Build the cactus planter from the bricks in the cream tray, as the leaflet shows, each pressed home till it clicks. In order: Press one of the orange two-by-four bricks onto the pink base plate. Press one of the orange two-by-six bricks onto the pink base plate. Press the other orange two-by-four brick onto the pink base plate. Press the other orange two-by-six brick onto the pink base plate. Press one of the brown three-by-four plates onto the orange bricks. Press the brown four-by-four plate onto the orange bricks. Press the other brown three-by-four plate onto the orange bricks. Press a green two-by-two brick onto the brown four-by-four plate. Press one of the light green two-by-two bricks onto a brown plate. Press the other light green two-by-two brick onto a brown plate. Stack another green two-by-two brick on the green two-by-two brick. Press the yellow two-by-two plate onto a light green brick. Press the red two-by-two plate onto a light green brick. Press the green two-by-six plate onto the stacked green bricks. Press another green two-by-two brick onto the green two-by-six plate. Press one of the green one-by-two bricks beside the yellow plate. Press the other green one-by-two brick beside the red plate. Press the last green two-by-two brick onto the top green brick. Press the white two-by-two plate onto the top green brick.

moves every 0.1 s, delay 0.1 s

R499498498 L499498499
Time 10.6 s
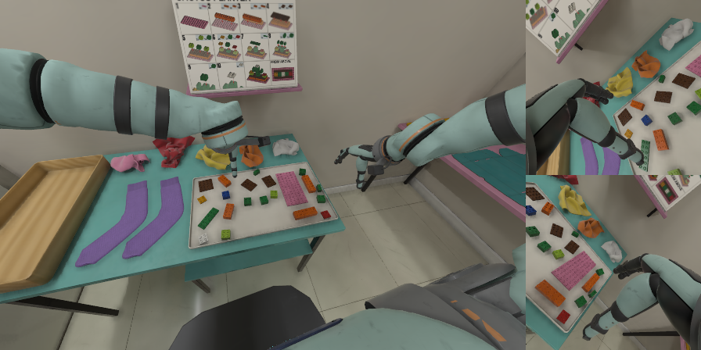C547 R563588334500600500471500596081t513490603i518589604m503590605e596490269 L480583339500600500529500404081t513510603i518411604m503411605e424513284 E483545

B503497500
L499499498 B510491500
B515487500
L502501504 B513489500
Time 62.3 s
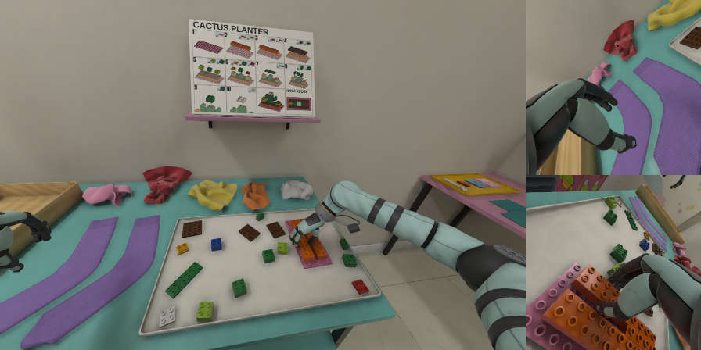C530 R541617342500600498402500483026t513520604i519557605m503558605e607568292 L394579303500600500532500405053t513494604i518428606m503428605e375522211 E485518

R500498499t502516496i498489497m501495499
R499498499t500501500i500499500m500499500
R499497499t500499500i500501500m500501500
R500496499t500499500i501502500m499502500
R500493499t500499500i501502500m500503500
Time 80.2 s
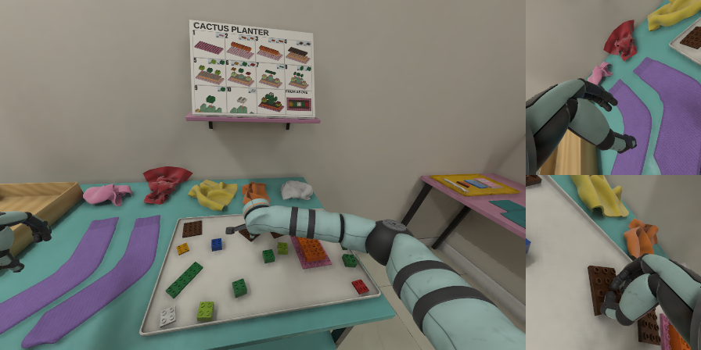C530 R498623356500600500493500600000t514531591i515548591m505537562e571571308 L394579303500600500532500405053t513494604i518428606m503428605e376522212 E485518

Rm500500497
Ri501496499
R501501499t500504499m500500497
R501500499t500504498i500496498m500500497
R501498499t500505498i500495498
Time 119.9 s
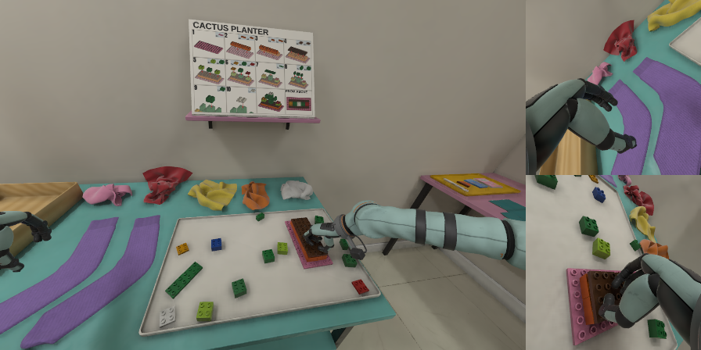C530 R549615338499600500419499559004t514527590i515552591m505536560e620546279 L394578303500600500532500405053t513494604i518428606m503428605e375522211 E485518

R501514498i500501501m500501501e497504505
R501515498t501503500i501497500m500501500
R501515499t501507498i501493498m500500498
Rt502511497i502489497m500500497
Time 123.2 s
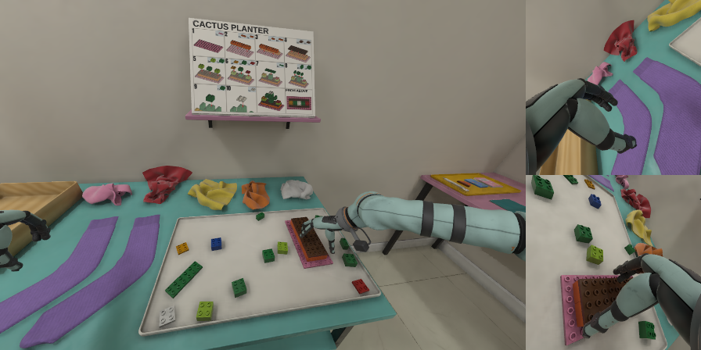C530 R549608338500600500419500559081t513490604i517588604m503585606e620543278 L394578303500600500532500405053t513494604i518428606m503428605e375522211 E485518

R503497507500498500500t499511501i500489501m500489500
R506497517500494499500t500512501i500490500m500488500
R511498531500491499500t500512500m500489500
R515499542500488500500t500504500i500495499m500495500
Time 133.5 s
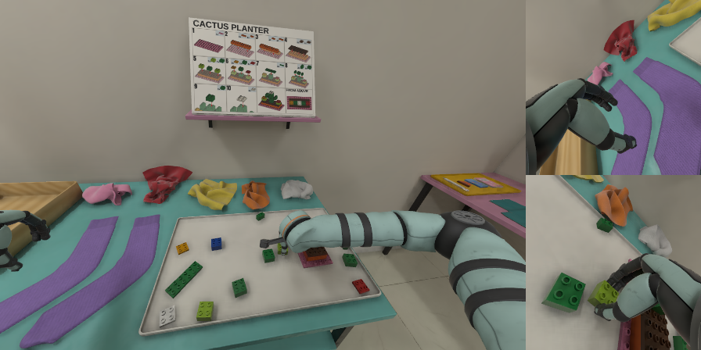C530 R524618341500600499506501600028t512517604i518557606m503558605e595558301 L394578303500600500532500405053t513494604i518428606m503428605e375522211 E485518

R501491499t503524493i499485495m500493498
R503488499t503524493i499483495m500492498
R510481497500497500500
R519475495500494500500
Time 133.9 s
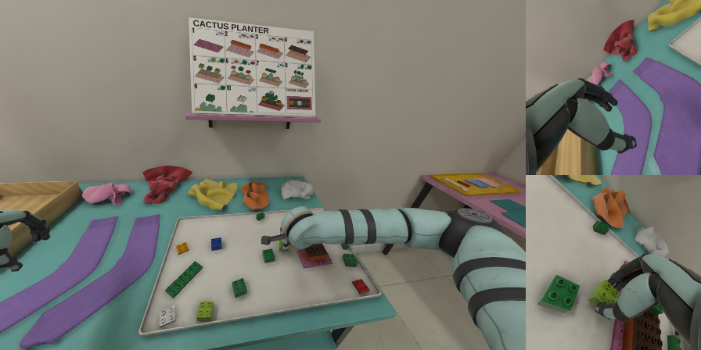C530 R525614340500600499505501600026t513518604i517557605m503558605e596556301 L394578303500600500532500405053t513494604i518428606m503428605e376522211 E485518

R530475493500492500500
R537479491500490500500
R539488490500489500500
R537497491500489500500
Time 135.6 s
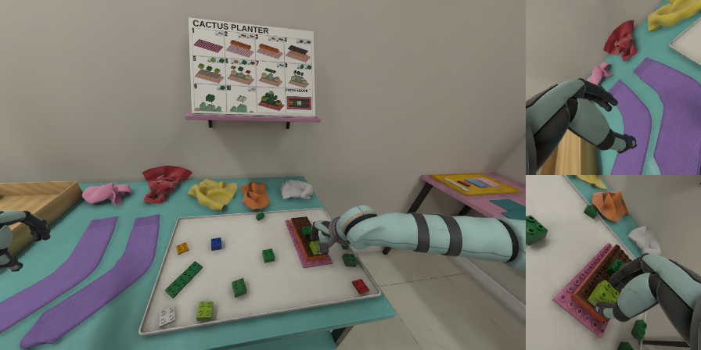C530 R549609336500600499481501598026t513518604i517557606m503557605e618545280 L394578303500600500532500405053t513494604i518428606m503428605e375522211 E485518

R500500500t501525492
R499500500
hold
R499500499
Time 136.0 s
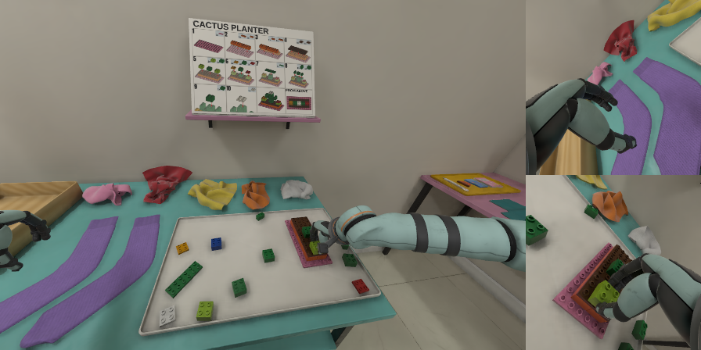C530 R548610336500600499481501598026t512518604i517556606m503557605e618546281 L394578303500600500532500405053t513494604i518428606m503428605e375522211 E485518

R500500498
R500501498
R500503499
R501506499500499500500
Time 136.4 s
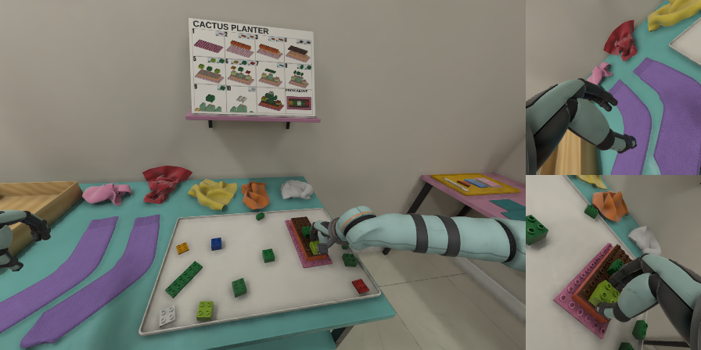C530 R548610336500600499481501598026t512519604i517557606m503557605e618546281 L394578303500600500532500405053t513494604i518428606m503428605e375522211 E485518

R501508499
hold
R500505499
hold
hold
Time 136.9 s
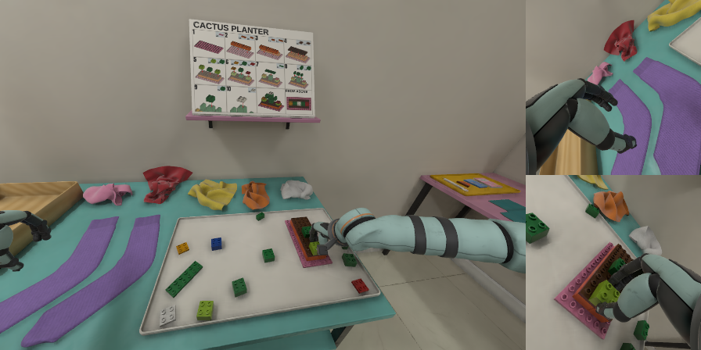C530 R548611336500600500481500598026t512518604i516557606m503557605e618547282 L394578303500600500532500405053t513494604i518428606m503428605e375522212 E485518

R500501499t501513498i501491498m501496499
R500498499t500501500i500499500m500499500
R500496499t500499500i500501500m500501500
R500493498t500499500i499502500m500502500
R498486497t500499500i500502500m500503500
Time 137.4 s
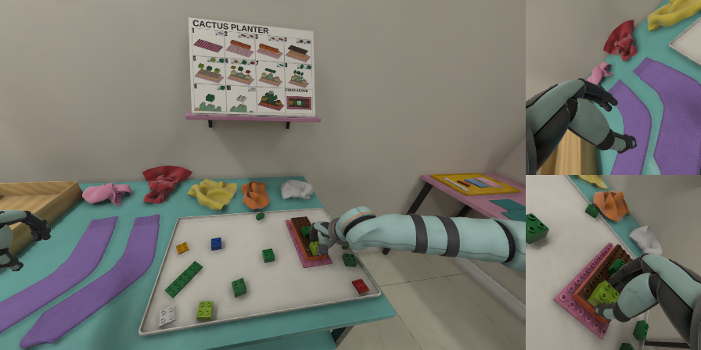C530 R548610336500600499481501598029t512516605i517558606m503558605e618546281 L394578303500600500532500405053t513494604i518428606m503428605e375522211 E485518

R495481496501497500500t500498500i500502500m500503500
R485485491500491500500t500496500i500507500m500505500
R473491486500485500500t500498500i501506500e492499510
R462496481500480500500
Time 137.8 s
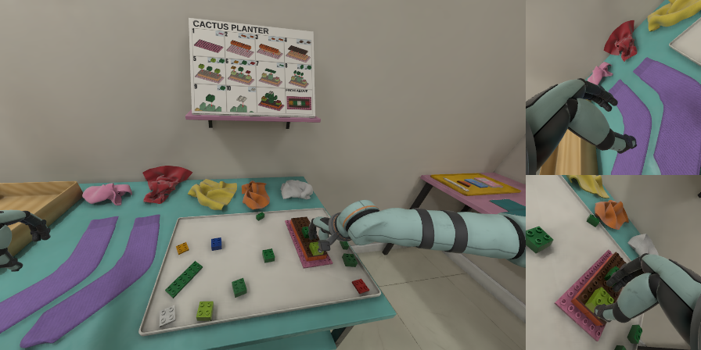C530 R545605334500600500475500597034t512515605i517561606m503562605e618544281 L394578303500600500532500405053t513494604i518428606m503428605e375522211 E485518

R454497477500475500500t501500500m501502500
R451498475500473500500
R450499473499473501500
R450499474499473501500
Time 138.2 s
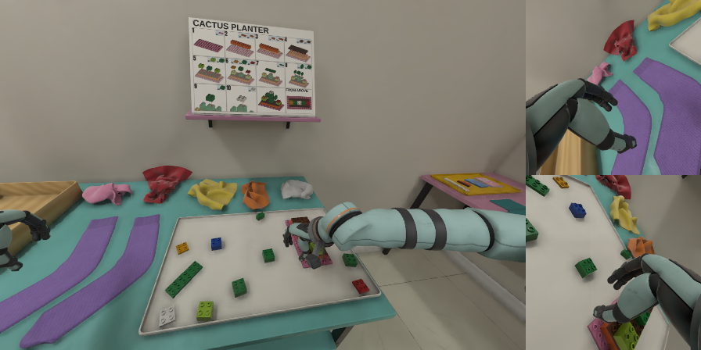C530 R526604325501600500443501582039t513513605i517565606m503565605e611547289 L394578303500600500532500405053t513494604i518428606m503428605e375522211 E485518

R450499474500473501500
R450498474500473501500
R450499474500473501500
R449500474500473501500
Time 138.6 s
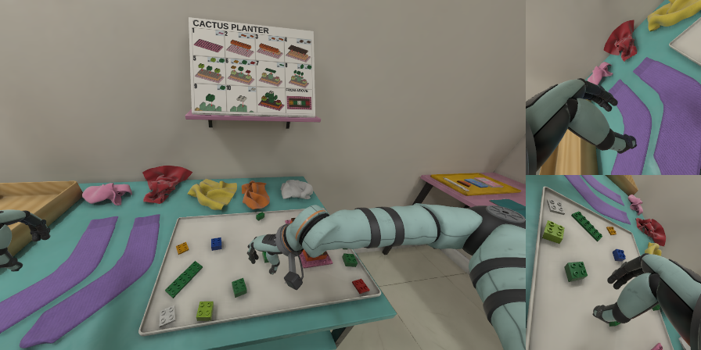C530 R504604314501600500415501552039t513513605i518565606m504565605e598552300 L394578303500600500532500405053t513494604i518428606m503428605e375522211 E485518

R451502475499473500500
R454505476500474500500
R458507478500477501500
R469506484500484501500
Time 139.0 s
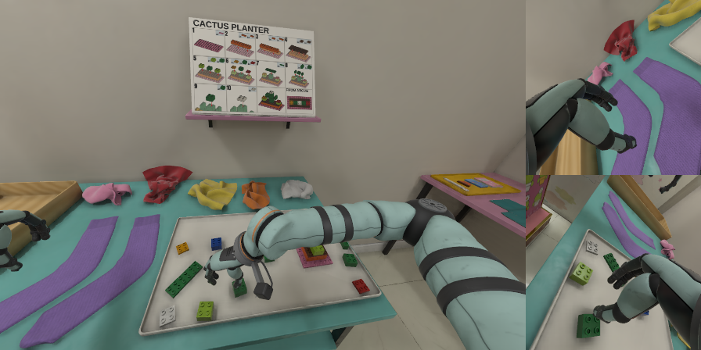C530 R483605303502600500401502514039t513513605i518565606m504565605e578557308 L394578303500600500532500405053t513494604i518428606m503428605e376522211 E485518

R482504489500490501500
R493502495
R499500498500499501500
hold
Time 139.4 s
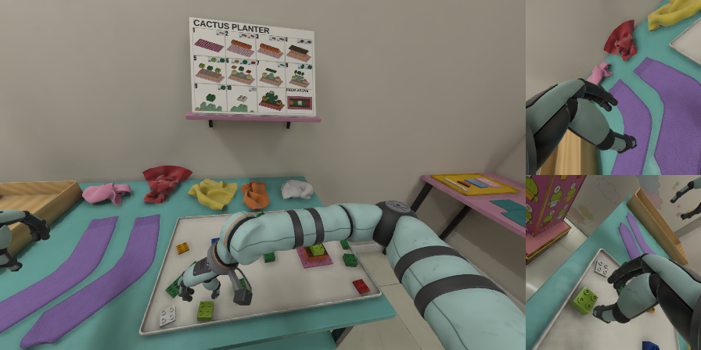C530 R473608298501600500400501497039t513513605i518565606m504565605e569560310 L394578302500600500532500405053t513494604i518428606m503428605e376522211 E485518

hold
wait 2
R502498500
hold
hold
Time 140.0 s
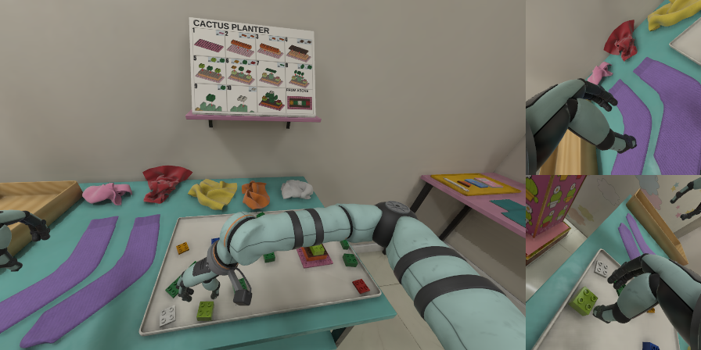C530 R473608298501600500400501497039t513513605i517565606m504565605e569560310 L394578302500600500532500405053t513494604i518428606m503428605e376522211 E485518

hold
R504507495t500498500i500502499m500502500
R506516491
R504519493
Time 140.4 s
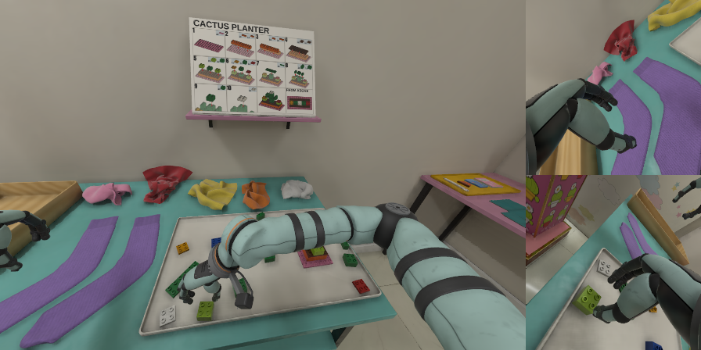C530 R474610297501600500400501497041t513513605i518566605m504566605e569561310 L394578303500600500532500405053t513494604i518428606m503428605e376522211 E485518

R502518497
R501514499
R501509499
R501504499
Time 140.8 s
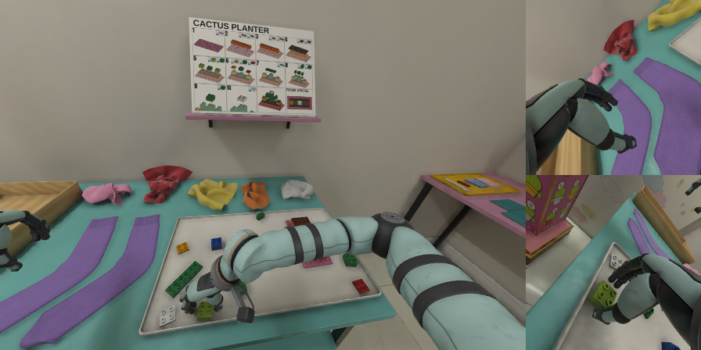C530 R474618296500600500400500497043t513512605i518567605m504567605e570567309 L394578302500600500532500405053t513494604i518428606m503428605e376522211 E485518

hold
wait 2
Rt500506500i500495500m500495500
hold
Rm500495500
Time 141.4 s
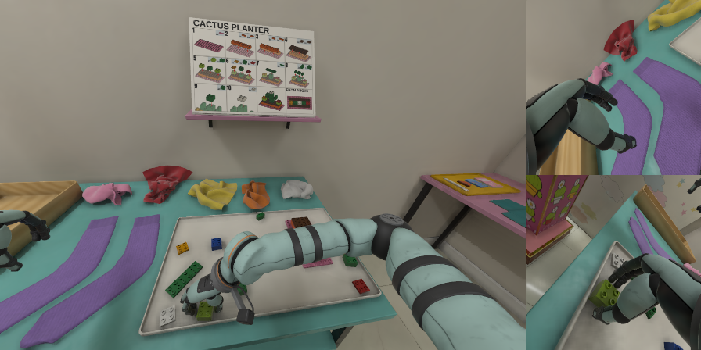C530 R474619296500600500400500497042t513512605i518567605m504566605e570568309 L394578303500600500532500405053t513494604i518428606m503428605e376522211 E485518

Rt500504500i500496500m500495500
Rt500504500i500496500m500495500
Rt500504500i500496500m500495500
Rt500499500i500496500m499500500
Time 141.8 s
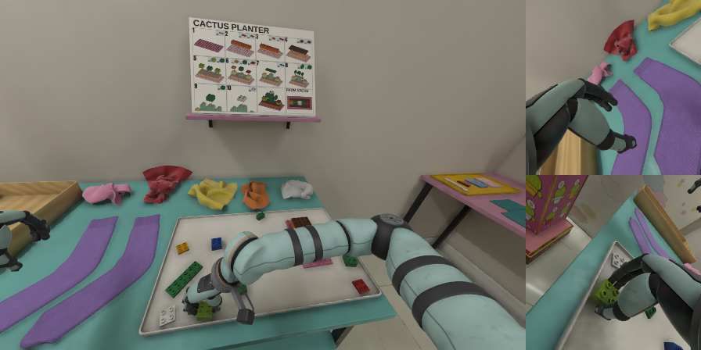C530 R474619296501600500400500497030t513518605i517561605m504560605e570568309 L394578303500600500532500405053t513494604i518428606m503428605e376522211 E485518

Rt500505499i500498500m500498499
Rt501514496i500493498m500495498
Rt502524493i500488497m500492498
Rt502525492i500486496m500492497
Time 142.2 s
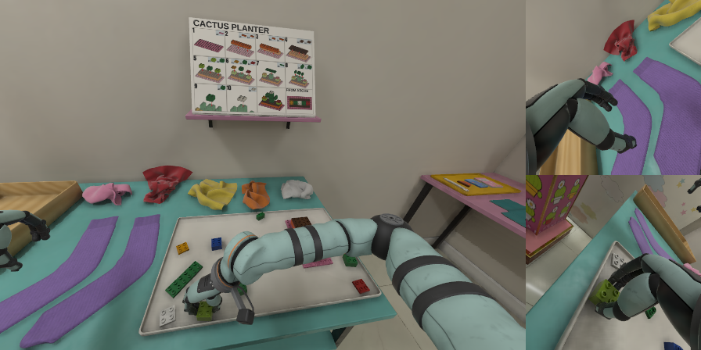C530 R474619296501600500400500497027t513519604i518559605m503559605e570568309 L394578303500600500532500405053t513494604i518428606m503428605e376522211 E485518

Ri499485496m500490497
R501497499
R501495499
R501494499
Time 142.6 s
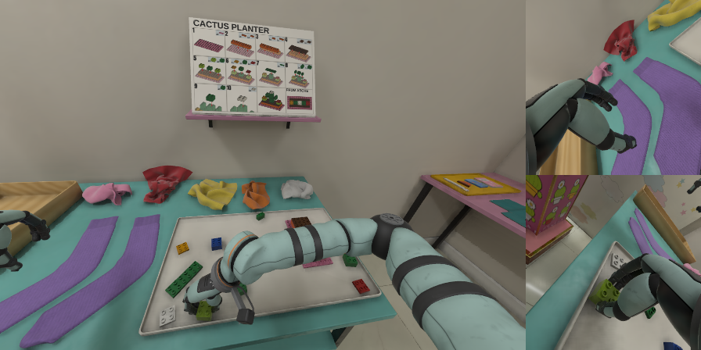C530 R474618296501600500400500497026t513520604i517559605m503559605e570568309 L394578303500600500532500405053t513494604i518428606m503428605e376522211 E485518

R502494500
R506491505500503501500
R513487512500507501500
R522484521501513500500
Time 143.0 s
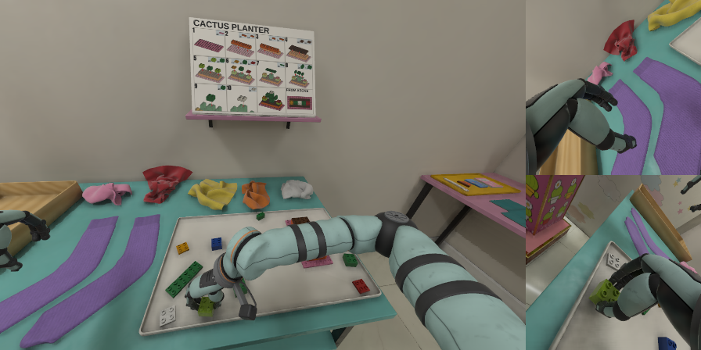C530 R476615298500600500400500500026t513520604i517559605m503559605e571566309 L394578302500600500532500405053t513494604i518428606m503428605e376522211 E485518

R532482531501519500500
R539482538500522500500
R542483541500524500500
R542485542500525500500
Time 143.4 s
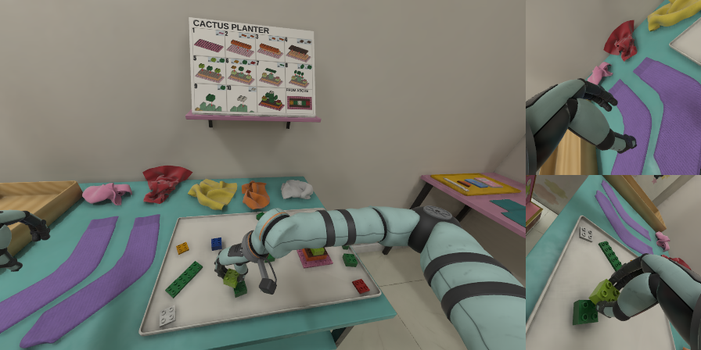C530 R490608312500600500404500529026t513520604i517559605m503559605e584559306 L394578302500600500532500405053t513494604i518428606m503428605e376522211 E485518

R542489542500525499500e528484487
R542493543500525499500e524486487
R542496543500525500500
R542498542500524500500
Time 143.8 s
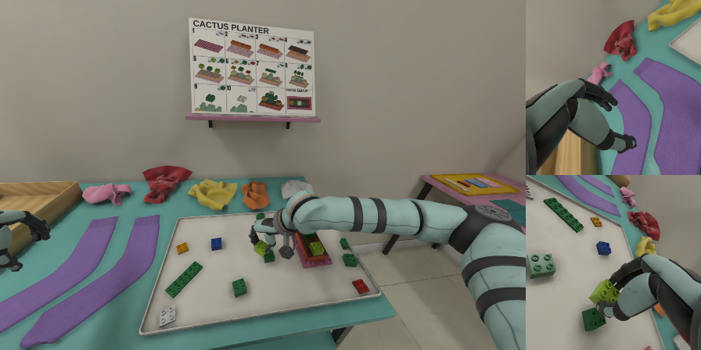C530 R509605332500600500422500563026t513520604i517559605m503559605e598553300 L394578303500600500532500405053t513494604i518428606m503428605e375522211 E485518

R543499543501525499500
R542499543501525499500t500523493m501491497
R542499542501525499500
R540500541501524500500
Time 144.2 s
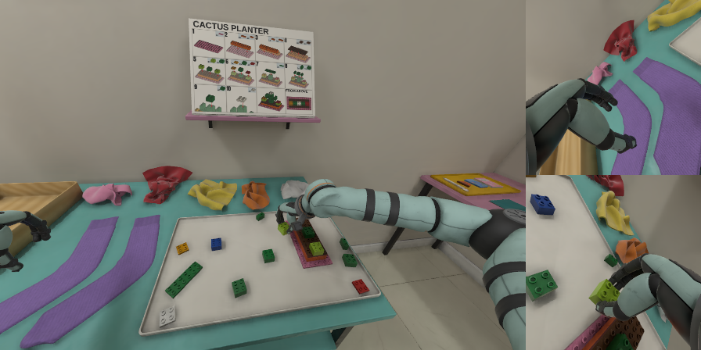C530 R527605351500600499451500587026t513520604i517559605m503559605e604551296 L394578303500600500532500405053t513494604i518428606m503428605e375522211 E485518

R536503537501522500500
R529505529500517499500
R519505519500512499500
R510503510501507499500
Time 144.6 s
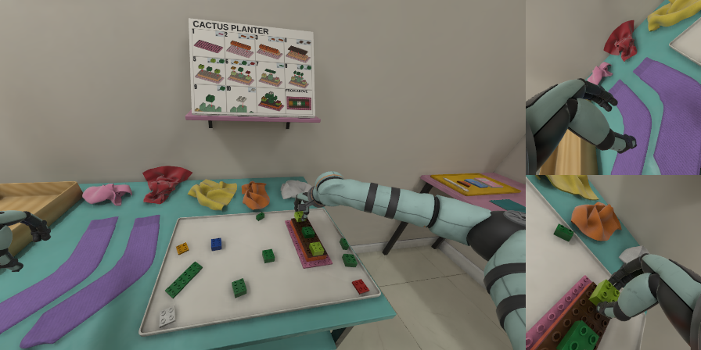C530 R542606365500600499478501598026t511520604i517558605m503559605e604551295 L394578303500600500532500405053t513494604i518428606m503428605e375522211 E485518

hold
Rt503524492
hold
R500499499
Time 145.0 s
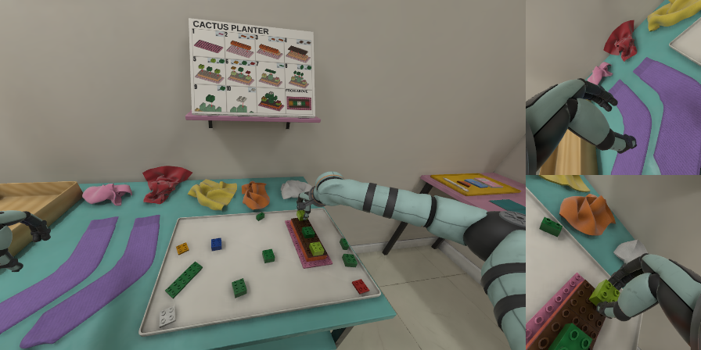C530 R543607367500600500482500598026t512520604i517558605m503559605e604552296 L394578303500600500532500405053t513494604i518428606m503428605e375522211 E485518

hold
hold
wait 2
R499502497500500501500
R498505496500499502500
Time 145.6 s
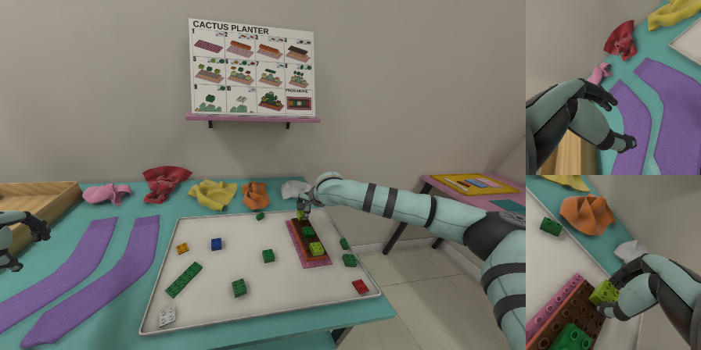C530 R543607367500600500482500598026t512520604i517558605m503559605e604552296 L394578303500600500532500405053t513494604i518428606m503428605e375522211 E485518

R499504497
R500503499500500501500
R501502499
R502500498
